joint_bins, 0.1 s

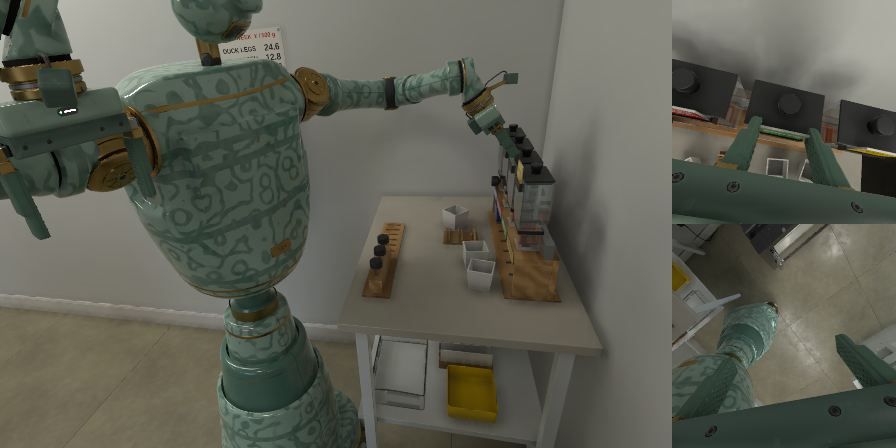R joints -39 99 88 132 -120 157 172, 250 -341 456, 0 0 -100, 0 -100 0, 110. L joints 37 78 -23 116 85 -97 84, 482 471 311, 54 23 -81, 40 -92 1, 49. Torso joints 388. Base. Camera 730 -490 610, -58 68 -45, 79 61 -10

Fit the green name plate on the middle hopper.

128 128 128 128 128 128 128 255 127 129 128 128 127 129 128 105 128 128 128 128
